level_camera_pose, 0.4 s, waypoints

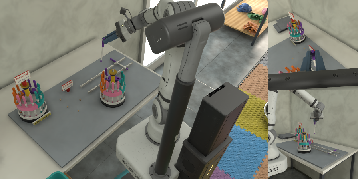R -92 720 1052, -85 50 -16, -19 -1 98, 9. Base. Camera 1033, 4 70 71, 100 -6 0
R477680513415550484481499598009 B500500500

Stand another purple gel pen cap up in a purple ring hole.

R488688507428559464455499589006
